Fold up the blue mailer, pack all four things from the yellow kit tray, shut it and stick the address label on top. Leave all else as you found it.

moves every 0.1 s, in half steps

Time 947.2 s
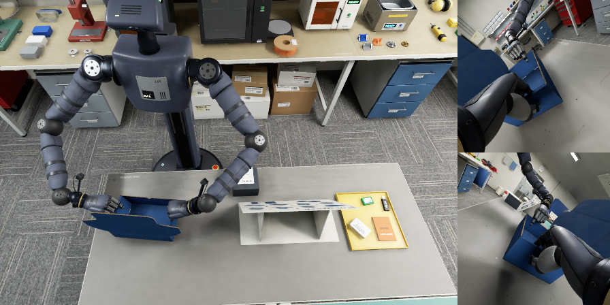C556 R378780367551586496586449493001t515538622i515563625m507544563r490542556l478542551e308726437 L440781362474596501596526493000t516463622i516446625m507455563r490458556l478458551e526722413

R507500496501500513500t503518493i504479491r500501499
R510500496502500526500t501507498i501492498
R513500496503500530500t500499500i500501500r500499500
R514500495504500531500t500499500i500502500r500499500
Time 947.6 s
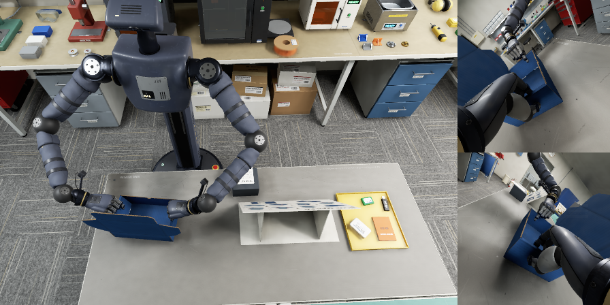C556 R379780367535594497593465492004t514534623i515563625m507544563r490542556l478542551e306721435 L440781362474596501596526493000t516463622i516446625m507455563r490458556l478458551e526722413

R514502495503500533500e499462469
R512502495503500533500
R510504496503500533500
R510506496504500534500t500505499
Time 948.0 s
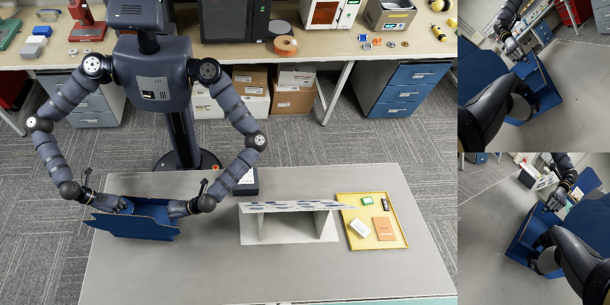C556 R380780367511599499599489492009t514531623i515566625m507544563r490542556l478542551e307714428 L440781362474596501596526493000t516463622i516446625m507455563r490458556l478458551e525722413

R509506495504500534500t500506498i500498500
R507506496503500533500t501502500m499499511r500499509l501497508
R504504496502500520500t501506499i501495499m500499508r500499507l501498506
Rm500500503r500500503l500499502
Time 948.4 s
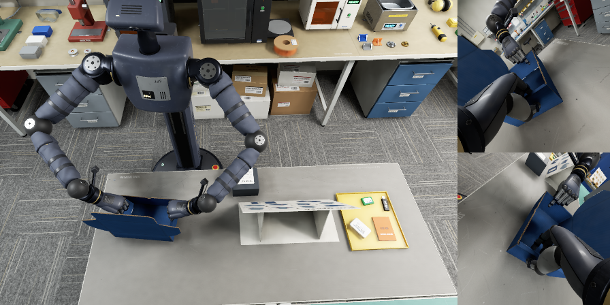C556 R380780367494600501599507492009t515530624i515565625m506543571r490540563l479539557e309710422 L440781362473596501596527493000t516463622i516446625m507455563r490458556l478458551e525722413

Rm500500497r500500497l500500498
R500504497t500505499i500497499r500500497l500500498
Rm500500498r500501498l500501498
Rt501511497i501492498m500501499
R499504496499500499500t503521493i503483495
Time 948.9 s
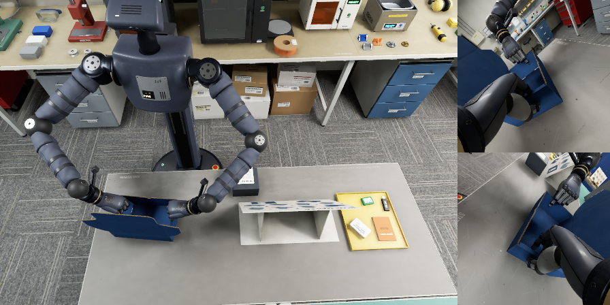C556 R380780367493600501599507492009t514530624i515565624m507544567r490541559l478541554e310709422 L440781362473596501596527493000t516463622i516446625m507455563r490458556l478458551e526722413

R497504497500500494500t504530488i505474490m500501498r500501498l501500499
R494502497499500487500i504477490m500501498l500501498
R493502498500500482500t503529488i500477490m500500497r500501498
R492504500500498479500t501530487m500500498r500501498
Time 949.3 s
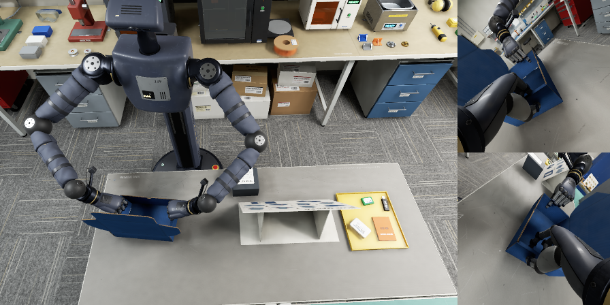C556 R380780367501600500600499491004t516533623i522560624m507545564r490542558l478542552e308711425 L440781362473596501596527493000t516463622i516446625m507455563r490458556l478458551e526722413

R492504497498498477500t503528487
R492504494498500477500t506527488
R495502494498500477500
R497502494498500477500
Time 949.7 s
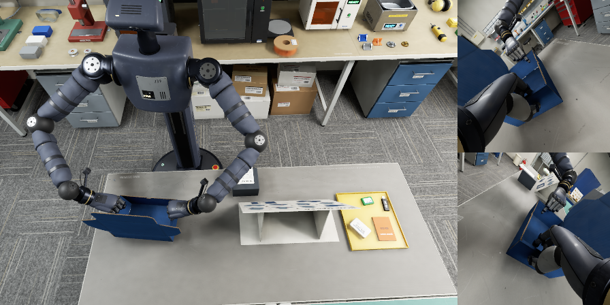C556 R379780368518598498598482492002t514536623i518562625m507545563r490543556l478542552e306715430 L440781362473596501596527493000t516463622i516446625m507455563r490458556l478458551e525722413

R497502494500500482500
hold
Rt507524490i503475489l500500499
hold
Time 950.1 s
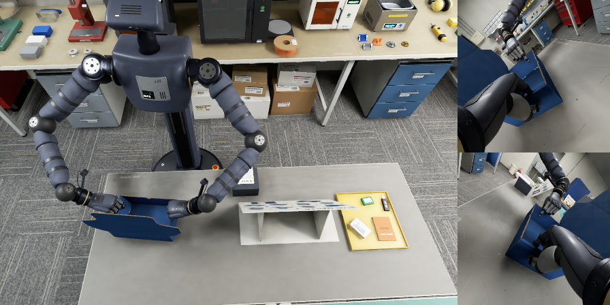C556 R379780367525597498596475493002t514536622i516562624m507545563r490543556l478542551e306718432 L439781362473596501596526493000t516463622i516446625m507455563r490458556l478458551e526722413

hold
L499516501t501486495i503518492
L499510501t500498499i500503499
L500506503t500501500i498499500
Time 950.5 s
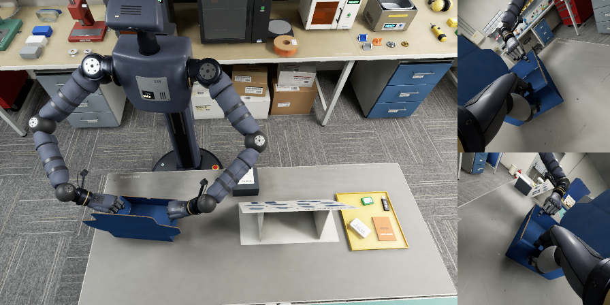C556 R379780367525597498596475493002t514536623i515561624m507544563r490543556l478542551e306717432 L439781362474597501596526493000t517464622i520445626m507455563r490458556l478458551e526722413

L500502506t498502500i494498499
L499494501t500503500i498497499
L497482500t500506501i499492500m500500502r500501502l500501501
L499452499500500497500t500508501i499491500m500499504r500503503l501503503
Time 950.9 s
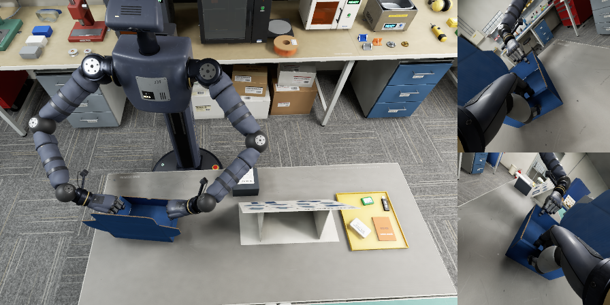C556 R379780367525597498596474493002t514536623i515562624m507544563r490543556l478542551e306717432 L439779362474597502596526493008t516470623i516439625m507455564r490458557l478459551e526721413

L496426498500496492500t499508502m500501505r500502506l500501504
L476430497508478488500t499503501i499497500m499502507r500501504l501502504e510450478
L455448498518458487500t500499501r500500503l500501505
L444470497523446487500m500501505r500500502
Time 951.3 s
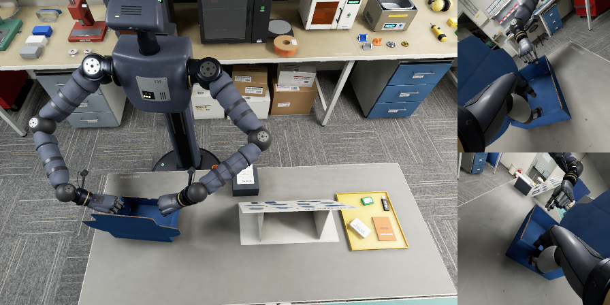C556 R379780367525597498596475493002t514536623i515562624m507544563r490543556l478542551e306718432 L434765362482598505598517514014t515474624i515434625m506457571r490460562l478461557e528712409

L442486498523442487500m500500502r500500502l500500503
L442494498523438490500t500499500m500500502r500500502l501500502
L443494500524436494500r500500502
L445498501526436498500m500500502r500500502
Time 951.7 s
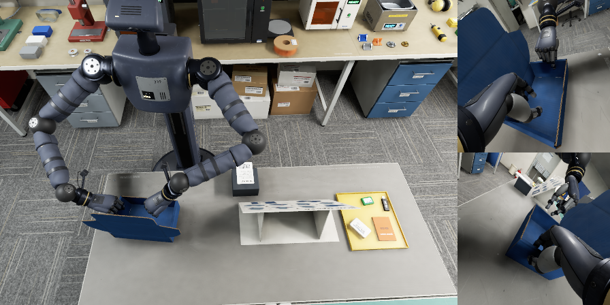C556 R379780367525597498596475493002t514536623i515562624m507544563r490543556l478542551e306717432 L421764362485598516582504558012t515473624i515434625m506457573r490460564l479461559e522707402

L448502502525436501500r500500502
L452506503524436505500m500499501
L455508503524434508500
L457510506525436510500
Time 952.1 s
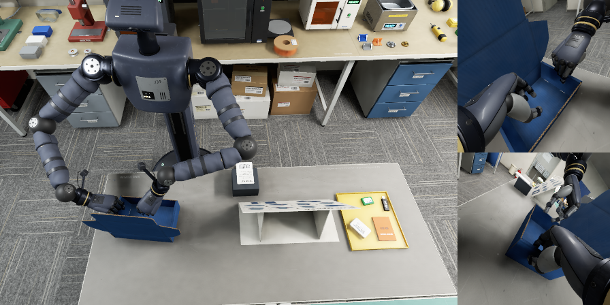C556 R379780367525597498596475493002t514536623i516562625m507544563r490543556l478542551e306717432 L411765363471593523547493588013t515473624i515434625m506456574r490460566l479461559e514713400

Rt508524489i504476489 L457512506524436511500
L457512506524436511500e455540501
L459510508524438511500e452536500
Ri496473487 L471506504514460506500
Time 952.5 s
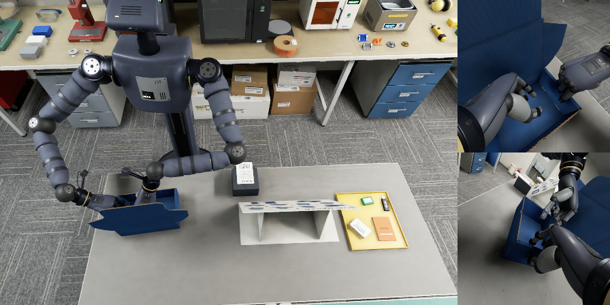C556 R379780367525597498596474492001t517537622i527561625m507544563r490543556l478542551e306717432 L401767365454586522506479598013t515473624i515434625m506456574r490460566l479461559e504722400

L489504502504484502500
L500500500
Rt512523490i501475489
Rt515524489i503476489
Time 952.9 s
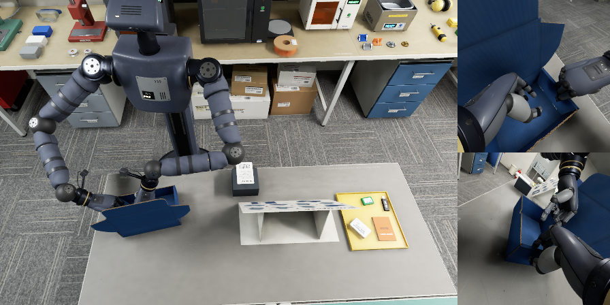C556 R379780367525597498596474493001t511537622i517561624m507544563r490543556l478542551e306718432 L401767365453586520503478598013t515473624i515434625m506456574r490460566l479461559e502723400

hold
hold
L501500501
hold
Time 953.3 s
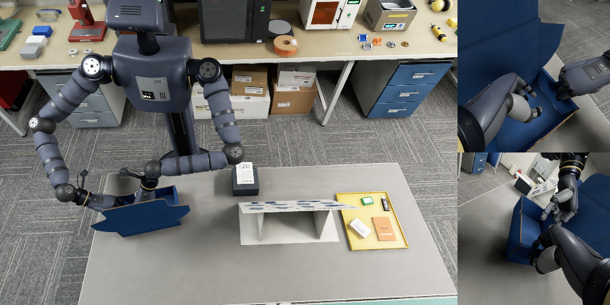C556 R379780367525597498596474493001t511537622i517561624m507544563r490543556l478542551e306718432 L401767365453586520503478598013t515473624i515434625m506456574r490460566l479461559e503723400

hold
Rt516525489
hold
R500502497500486500500 L494512503501494501500t500496500i500504500
R503502492500456500500e542500448 L482534510501478501500
R505502488500446500500 L474552518500466500500t500496500i501504500
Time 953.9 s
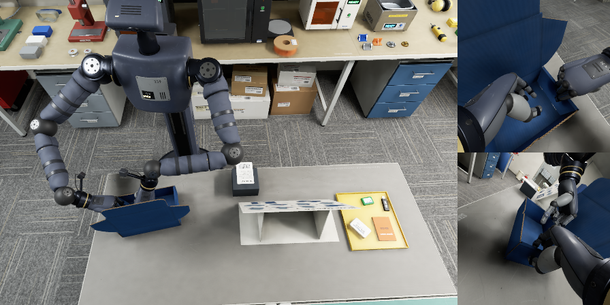C556 R379780366525597502596475507001t514536622i517562624m507544563r490543556l478542551e310718427 L399770366452586518496478597009t515470624i515436625m506456574r490460566l479461559e500726401

R505502490501466499500 L471560518500464500500t500496500i501504500
L472560514500470500500t500496500i501504500
L475560509500480500500t500496500i500504500e461532516
R500502500 L479554503500490500500t500496500i500504500e470520511
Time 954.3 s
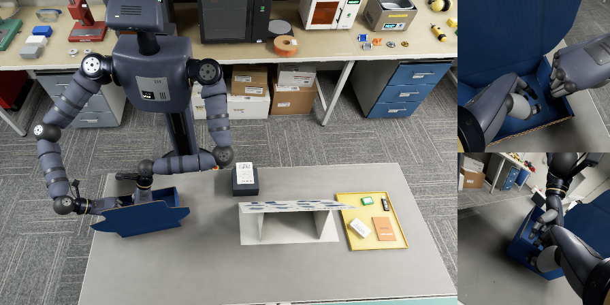C556 R379780366525597506594474522002t518536623i517562624m507544563r490543556l478542551e315718422 L393782369449586507475477594002t515466624i516441625m506456574r490460566l479461559e491735406

Rt509524489i503476490 L480548496t500496500i500504500
L479534495t499496500i500504500
L476516495t499496500i500504500
R499502501500500497500t506524489i499473487 L475504496t500496500i501505500
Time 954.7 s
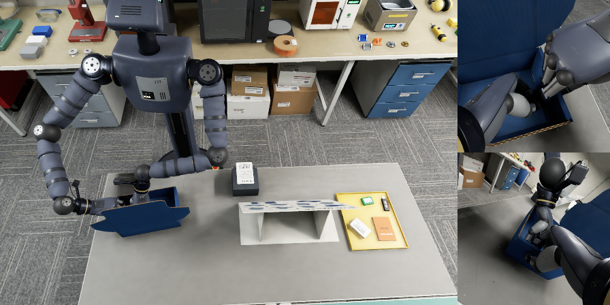C556 R379780365525597506594474521002t521536623i523562625m507544563r490543556l478542551e315718422 L389790368449586507474477594000t515461624i516446625m506456574r490460566l479461559e485738407

R499502501500500494500 L476500495
R501504501502500493500 L476500495t502489496i502510496m500500499r500500499l500499499
R501504499502500490500i502477489 L475500496t504477490i505523489m500500497r500500497l500500498
R501504499503502489500i502479491 L475500496t505468484i506531483l501500497
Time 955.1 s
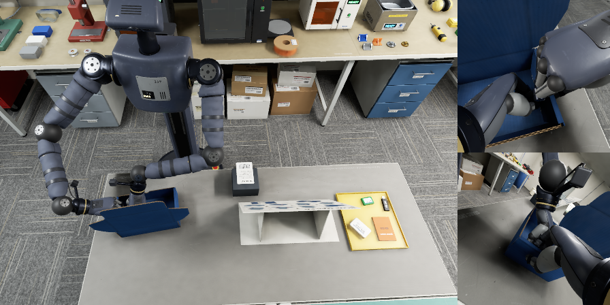C556 R379780365530595507593470522000t519536623i516559623m507544563r490543556l478542551e315719422 L385790367449586506474478594000t514457624i517448625m506456573r490460565l479461558e481738407

R503504500503502489500t507525489i503481492 L476500497t505471485m500500497r500500497l501500497
L480498499m500500497r500500497
R501500499502500496500t505525489i504480491 L489498499m500500497r500500497l500500498
Rt504525489 L492498500499500501500t507472486m500500497r500500497l500500498
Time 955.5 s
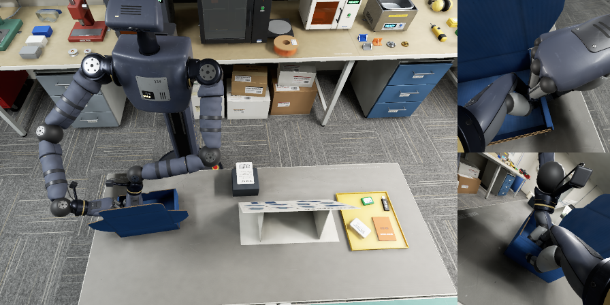C556 R378780365534594508591465521000t521539622i516558623m507544563r490543556l478542551e316720423 L382790366449586506474478594000t512456623i517450625m506456569r490460561l479461555e478738407

Lm500500497r500500497l500500498
Rt503524489i504479491 Lm500500497r500499497l500499498
Lm500500497l500499498
Lm500500497
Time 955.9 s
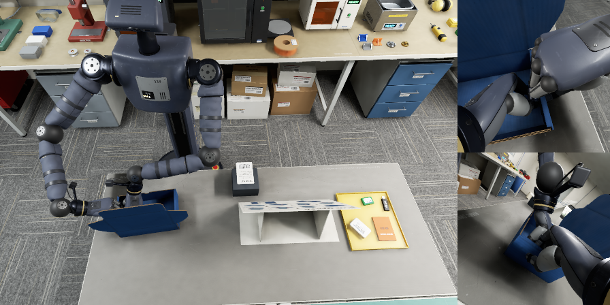C556 R378780365534594508591465521000t520539622i516558624m507544563r490543556l478542551e316720423 L382790366450586506473478594000t511456623i517450625m506456566r491460558l479460553e478738407

R508502500500500500500 Lr499499499l500499499
R507504499497500506500 L497498500m500499498l500499499
R506508500497500511500 L500498500r499499499
R506512500498502513500t502524489i504478490 L501498501r500499499l500499499
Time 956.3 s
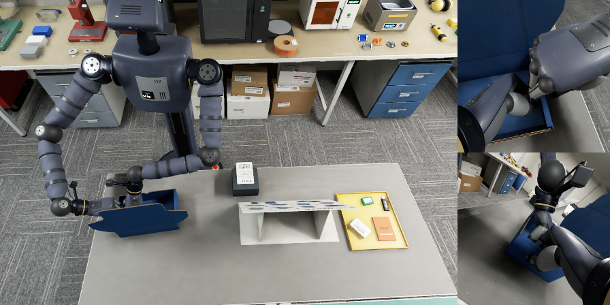C556 R378780365530595507593469522000t520539622i516558624m507544563r490543556l478542551e315719423 L382790366449586506473478594000t511456623i517450625m506455563r490459557l478459551e478738407

R504520499498502510500 L507498502r500498499
R503528500498500507500 L514496501e516494494
R504534502t498523489i503476488 L521494500
R504540502 L525490501
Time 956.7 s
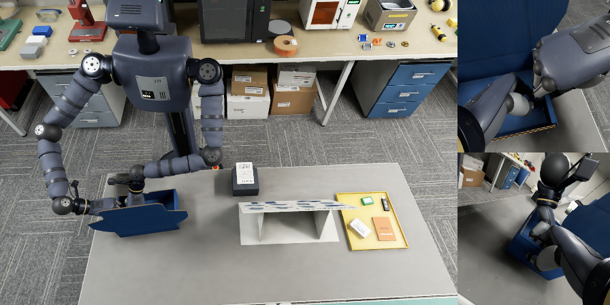C556 R378781365526597505594474522000t521541621i518559624m507545563r490543556l478542551e315719422 L385789367449586505474478594000t511456623i517450625m506455563r490457556l478458551e481737406

R504544502 L527482500
R504546502 L526468498
R506546503 L523458495t506479490i504522488m500499498r500499498l500499499
L516456494t505488495i503514494m500499497l500499498
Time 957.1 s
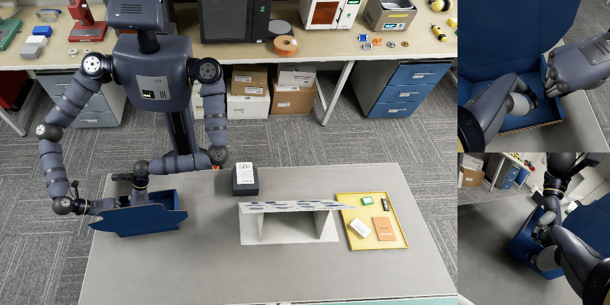C556 R378781365526596504594474522000t521542621i518559624m506546563r490543556l478542551e316719422 L390782368449586505474479594000t511456623i517450625m506455562r490457556l478458551e487735406

L509466495t504497498i501505498r500499498
L503484494t502501500i498501500m500500501r499500500l500501500
Li495494502m500501504r500501503l501501503
Lt503504501i498497501m500502505r500502504l501502504
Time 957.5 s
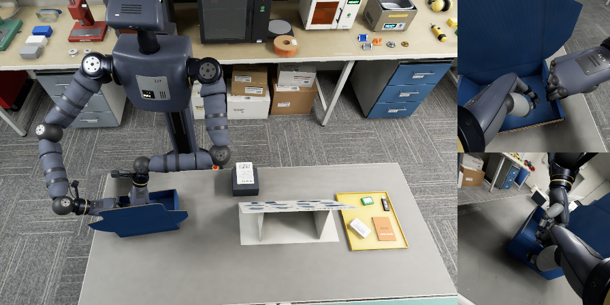C556 R378781365526596504594474522000t521542621i518559624m506546563r490543556l478542551e316719422 L391777368449586505474478594000t509454621i519453625m506454562r490457555l478458550e489734405

Lm500501505r500502504l501501504
Li500496501m500501505r500501504l501501504
Lt505501501i501497501
L501506489t504501501
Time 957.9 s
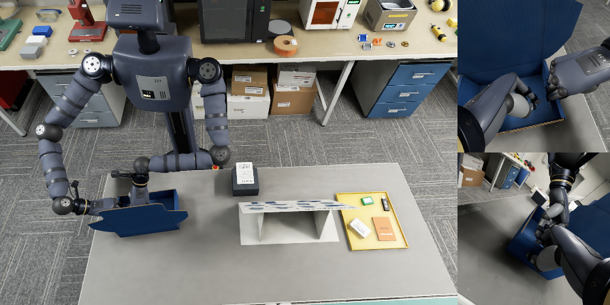C556 R378781365526596504594474522000t521542621i518559624m506546563r490543556l478542551e316719422 L391777368449586505474478594000t509455621i519455624m506456568r490459560l479460555e489734405

L501508486
Li501496502e500494494
Lm500500499
Lt503502500
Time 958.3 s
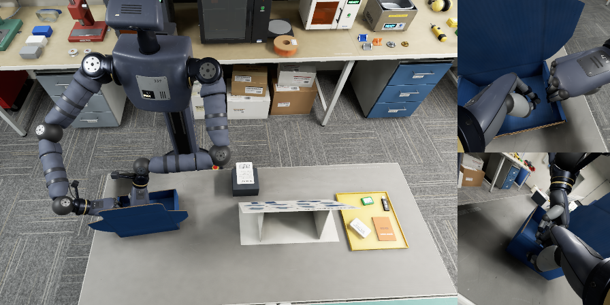C556 R378781365526596504594474522000t521542621i518559624m506546563r490543556l478542551e316719422 L391777367449586505474479594000t509454621i520453624m506456569r490458561l479460555e489733404

Ll500500499
Rt498516493i502479491 L502500493i500497501
R506528503t499506498i500492497m500499500 L512470495
R506510503t500499500i500501500m500500501 L524436497
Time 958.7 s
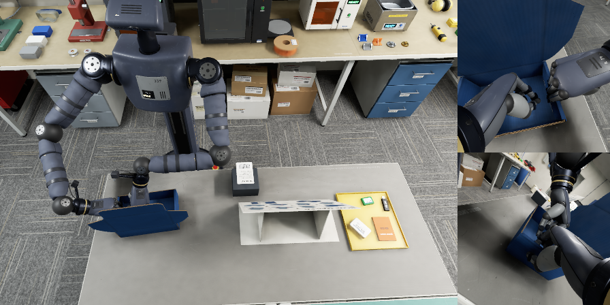C556 R378781365526597504594474522000t521542621i517560624m507545563r490543556l478542551e315719422 L392775368449586505474478594000t510455620i520453624m506456568r490458561l478460555e490733404

R504502502t500498500i500502500 L534418499501502499500e532464482
R504498502t500497500i501503500 L542416502499506496500e538456479
R503492503t500497500i501503500 L566422505495516488500e560450486
R501482501t497483502i499512501m500499504r500500503l500499501 L592432506491526481500e582446496
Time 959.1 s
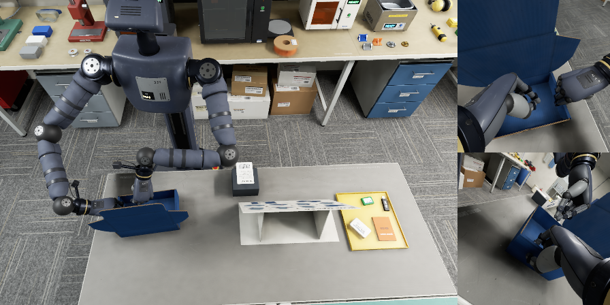C556 R378781365525597506594474522001t521538621i518563624m506546564r490543556l478542551e315719422 L402758368453588507478481596000t509455620i520453624m506456568r490458561l478460555e499724400

R501456499t495481503m500499505r500500504l501498505 L607440505488530478500e596440505
R500432500i498509501m500500506r500499503l501499504e479466500 L613444506490532477500t502502501e600436515
R497416503500504500500m500500505r500498506l501499506e470458506 L613444506490534477500i501497501e601434525
R491416505501510501500i499501500m500499505r500499504e467460514 L612444507488536475500
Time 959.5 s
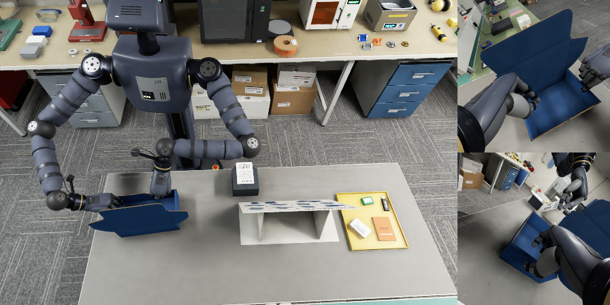C556 R378768365525597505595475520025t516520624i516574626m506545570r490542561l478540555e310712423 L426745368469595508498491600000t509455620i521452625m506456568r490458561l478460555e520711403

R477430513504528504500t499499500l500499504e450462537 L610444508488536475500
R461444522505546509500r500500502l500500502 L612444507488534475500t502498499i500503499m500500501l501500501
R452456527507556510500 L610446508490532477500t503487494i500516492m500500501l501500500
R452462527504558510500l501500501 L611446510491528478500t504477488i504524486m500500499r500500498l500500499
